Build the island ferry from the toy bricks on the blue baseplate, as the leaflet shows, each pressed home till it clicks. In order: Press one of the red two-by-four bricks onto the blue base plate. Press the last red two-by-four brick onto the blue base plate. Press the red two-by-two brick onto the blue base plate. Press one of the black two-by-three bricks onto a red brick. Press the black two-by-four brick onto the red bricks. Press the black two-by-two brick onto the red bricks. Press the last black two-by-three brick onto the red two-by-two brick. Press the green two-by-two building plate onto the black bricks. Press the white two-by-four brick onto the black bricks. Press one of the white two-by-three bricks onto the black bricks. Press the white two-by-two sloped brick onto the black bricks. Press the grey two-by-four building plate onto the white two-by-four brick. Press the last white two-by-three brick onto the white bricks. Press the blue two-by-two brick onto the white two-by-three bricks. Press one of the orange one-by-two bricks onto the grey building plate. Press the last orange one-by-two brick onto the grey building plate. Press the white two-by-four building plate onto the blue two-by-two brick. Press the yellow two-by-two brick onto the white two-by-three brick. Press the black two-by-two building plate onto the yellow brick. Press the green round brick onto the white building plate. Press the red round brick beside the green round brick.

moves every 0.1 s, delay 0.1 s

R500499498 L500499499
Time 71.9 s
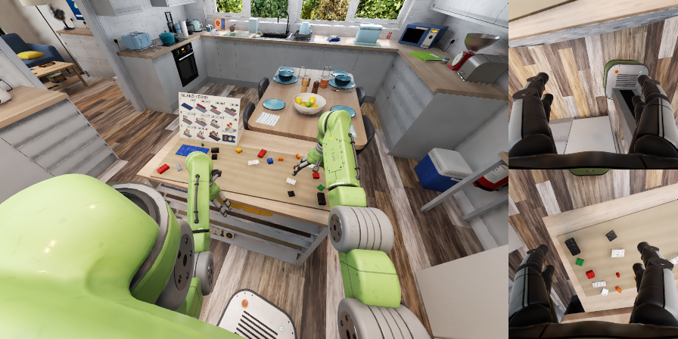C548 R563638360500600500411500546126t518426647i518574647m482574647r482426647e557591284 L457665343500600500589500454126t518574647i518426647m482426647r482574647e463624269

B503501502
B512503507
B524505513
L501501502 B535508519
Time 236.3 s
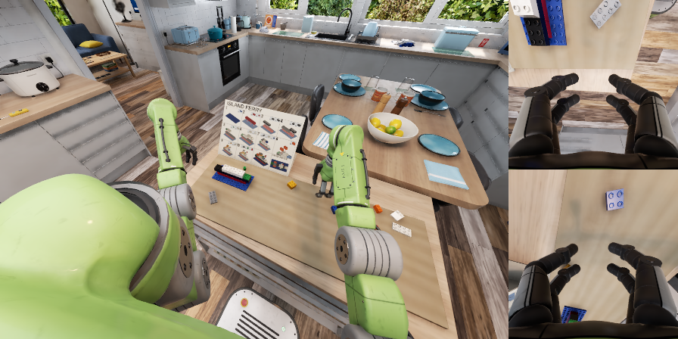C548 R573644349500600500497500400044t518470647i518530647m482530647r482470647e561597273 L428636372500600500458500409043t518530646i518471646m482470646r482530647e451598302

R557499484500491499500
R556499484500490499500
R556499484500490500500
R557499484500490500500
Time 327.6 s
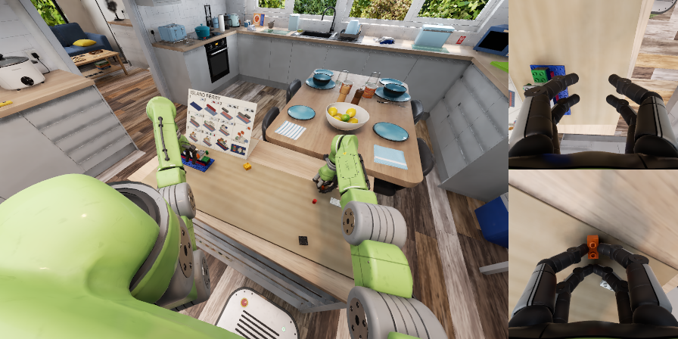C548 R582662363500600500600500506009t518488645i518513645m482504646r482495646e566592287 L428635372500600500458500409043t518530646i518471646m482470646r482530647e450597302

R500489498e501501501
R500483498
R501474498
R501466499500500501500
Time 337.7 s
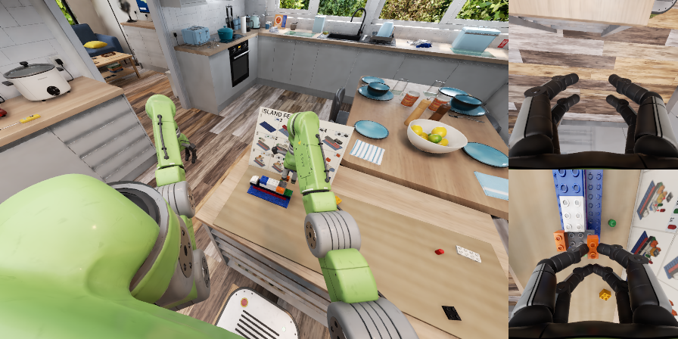C548 R539640359500600500542500591009t518488645i518512645m482504646r482495646e545599285 L428633372500600500458500409043t518530646i518471646m482470646r482530647e451595302

R500502498501501501500
hold
hold
hold
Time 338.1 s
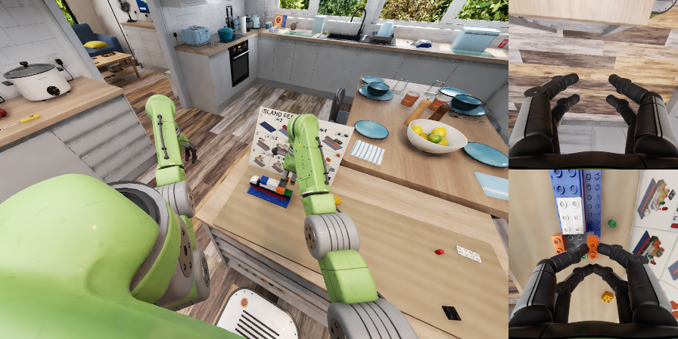C548 R539640359500600500542500591009t518488645i518512645m482504646r482495646e546601284 L428633372500600500458500409043t518530646i518471646m482470646r482530647e451595302

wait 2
R500500498
R499501497
R499502496
R499502496
R499502497
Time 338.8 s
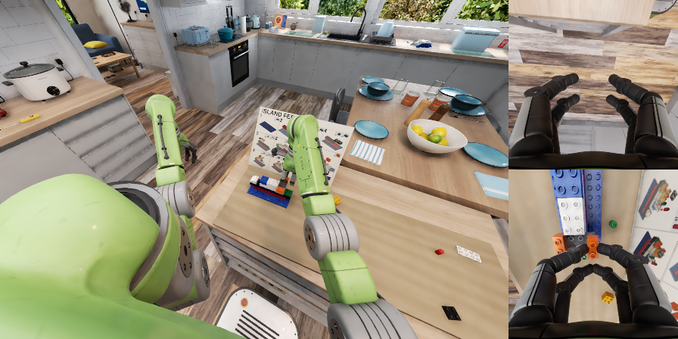C548 R538641358500600500542500591009t518488645i518512645m482504646r482495646e545601284 L428633372500600500458500409043t518530646i518471646m482470646r482530647e451595302

R499502497500499500500
hold
R500501498
R500501498
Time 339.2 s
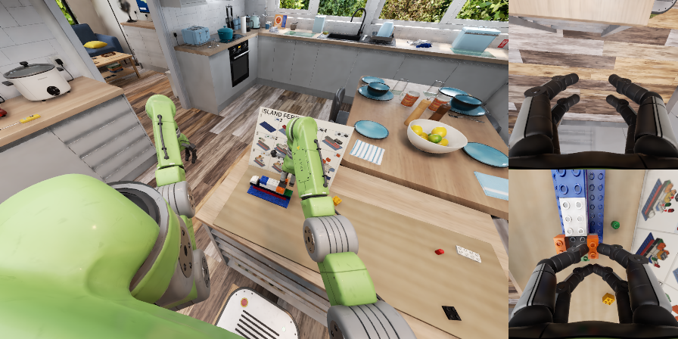C548 R538642358500600500541500591009t518488645i518512645m482504646r482495646e545602283 L428633372500600500458500409043t518530646i518471646m482470646r482530647e451595302

R500501498
hold
R500500498
hold
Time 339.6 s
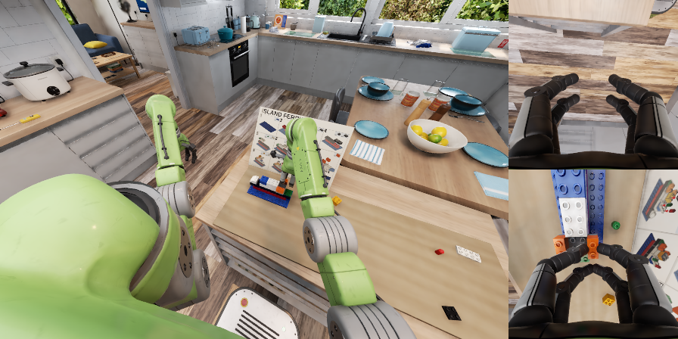C548 R538643358500600500542500591009t518488645i518512645m482504646r482495646e545603283 L428633372500600500458500409043t518530646i518471646m482470646r482530647e451595302

R501500498
hold
R501500499
hold
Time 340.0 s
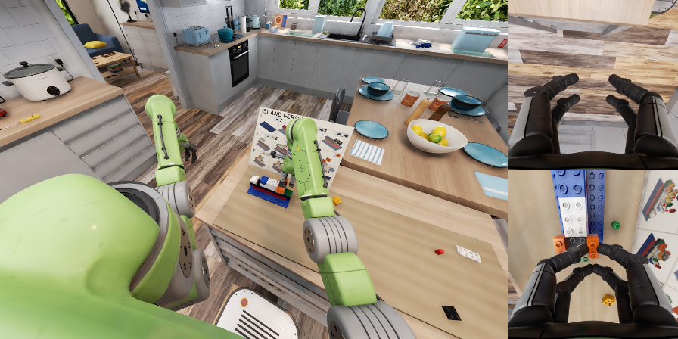C548 R538643358500600500542500591009t518488645i518512645m482504646r482495646e545603283 L428633372500600500458500409043t518530646i518471646m482470646r482530647e451595302

R500500499
R500502498
R500504498
R500506498
